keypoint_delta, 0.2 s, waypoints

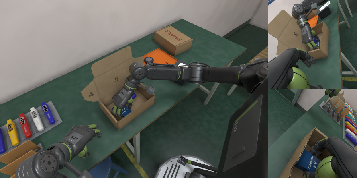R -65 655 403, 2 100 1, -76 2 -65, 39, tips 15 20 124, 23 74 125, 6 75 124, -10 43 56, -22 42 50. L -168 547 199, 1 99 15, -37 14 -92, 55, tips 15 -12 124, 24 -82 126, 6 -82 125, -10 -41 66, -22 -39 60. Base. Camera 1445, -2 77 64, 100 3 0

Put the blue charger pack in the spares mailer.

R502515497489500491511500510t501518496i499491499m500492498r500500500l500500500 L500500500498501496501500504t500500499i500500500m500500500l500500500 B500500500
